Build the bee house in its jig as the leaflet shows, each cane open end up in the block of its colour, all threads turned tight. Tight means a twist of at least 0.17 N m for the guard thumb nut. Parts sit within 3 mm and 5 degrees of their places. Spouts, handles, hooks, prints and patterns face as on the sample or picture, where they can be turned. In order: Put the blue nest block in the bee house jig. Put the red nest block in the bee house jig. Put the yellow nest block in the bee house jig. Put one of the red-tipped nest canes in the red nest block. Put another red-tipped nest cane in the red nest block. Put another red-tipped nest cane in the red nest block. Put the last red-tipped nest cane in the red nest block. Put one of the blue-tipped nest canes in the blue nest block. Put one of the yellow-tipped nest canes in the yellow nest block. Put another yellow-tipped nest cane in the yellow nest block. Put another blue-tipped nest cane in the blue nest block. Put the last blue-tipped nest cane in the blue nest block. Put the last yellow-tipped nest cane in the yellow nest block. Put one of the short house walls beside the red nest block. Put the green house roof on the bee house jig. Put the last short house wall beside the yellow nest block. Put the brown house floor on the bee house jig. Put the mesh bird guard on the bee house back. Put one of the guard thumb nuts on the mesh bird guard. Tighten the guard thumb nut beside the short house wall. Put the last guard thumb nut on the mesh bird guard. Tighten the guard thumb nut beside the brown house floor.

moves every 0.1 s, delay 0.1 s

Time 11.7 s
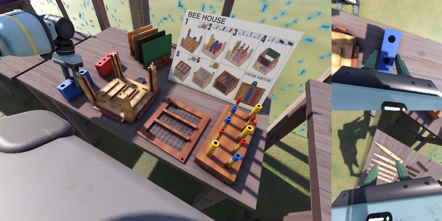C552 R618548254500600500482500598048e629523184 L398609370487595473410500544048e385542312 E529552

hold
L500500500500501500478
hold
hold
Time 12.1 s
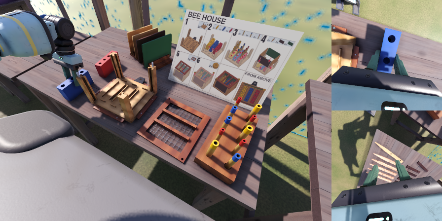C552 R618548254500600500482500598048e629523184 L398609370487595473410500544036e385542312 E529552

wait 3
L500497500
L503486499
L507472498
L514458497500500499500
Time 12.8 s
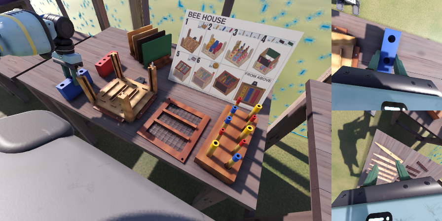C552 R618548254500600500482500598048e629523183 L399607370487595473410500544036e385542311 E529552

L519451496
L522449495499501499500
L524450494e506485505
L523454494e509483504
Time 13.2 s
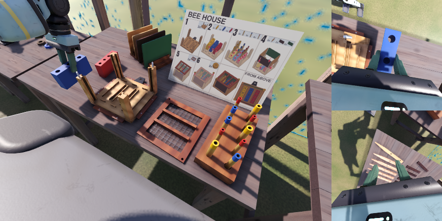C552 R618548254500600500482500598048e629523184 L406587368488596474411501545036e385537311 E529552

L522459495499500499500e510477504
L524461494e511471503
L530459494499501499500e514465501
L538470492e517471504
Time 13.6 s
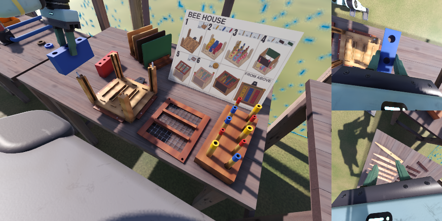C552 R618548254500600500482500598048e629523183 L416569366489595472411502545036e388527313 E529552

L546489490499501499500e517483506
L545512490499502498500e514496508
L537532493e510506508
L529545495499501499500e508512508
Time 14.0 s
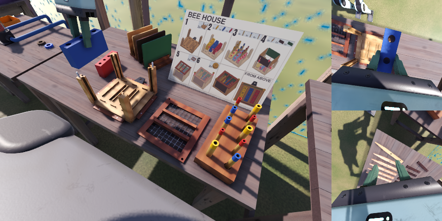C552 R618548254500600500482500598048e629523184 L436565361489595471412505548036e396520316 E529552

L526549495e509514509
L524549495499500499500e509514508
L522546496499501499500e510515508
L519540496e510512507
